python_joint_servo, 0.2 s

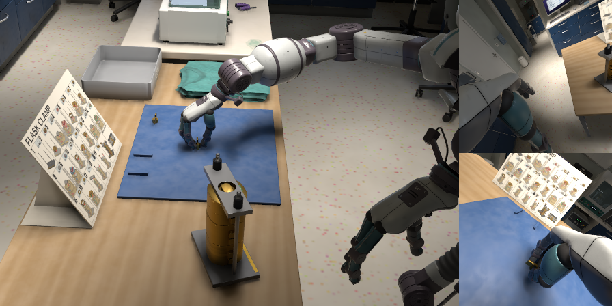R joints 93 59 -74 94 58 -54 34, 826 -351 31, 0 1 -100, 99 12 0, 13, tips 21 38 153, 34 71 155, 9 72 155. L joints 82 111 -38 136 81 -73 58, 475 492 322, 1 0 -100, -92 -39 -1, 119, tips 22 14 152, 30 -130 154, 6 -130 154. Torso joints 437. Base. Camera 792 1243 1019, -4 -84 -54, -100 2 4
right.servo_j([1.630, 1.030, -1.286, 1.647, 1.012, -0.945, 0.599])
right.gripper.move(0.013)
right.move_thumb(0.021, 0.038, 0.153)
right.move_index(0.034, 0.071, 0.155)
right.move_middle(0.009, 0.072, 0.155)
left.servo_j([1.440, 1.932, -0.666, 2.372, 1.409, -1.269, 1.011])
left.gripper.move(0.119)
left.move_thumb(0.022, 0.014, 0.152)
left.move_index(0.030, -0.130, 0.154)
left.move_middle(0.006, -0.130, 0.154)
torso.move(0.437)
base.move(0.000, 0.000, 0.000)

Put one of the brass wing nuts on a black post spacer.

right.servo_j([1.630, 1.031, -1.286, 1.648, 1.010, -0.944, 0.600])
right.gripper.move(0.000)
right.move_thumb(0.023, 0.056, 0.147)
right.move_index(0.032, 0.064, 0.152)
right.move_middle(0.008, 0.064, 0.151)
left.servo_j([1.439, 1.932, -0.665, 2.371, 1.409, -1.270, 1.011])
